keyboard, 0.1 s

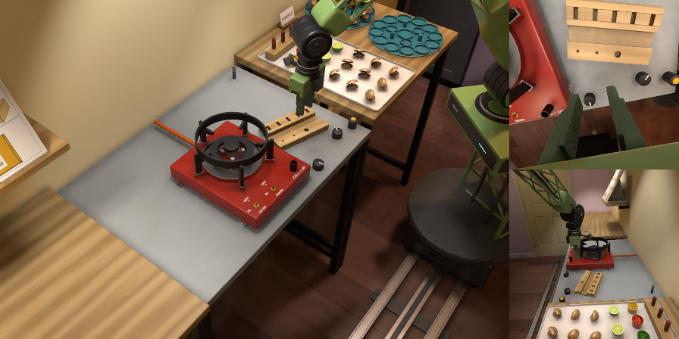R 147 1024 1214, 0 100 -1, 61 1 80, 34. Base. Camera 1998, 0 72 69, 100 0 0

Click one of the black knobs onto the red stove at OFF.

> d11 f9 w5 e4 z20
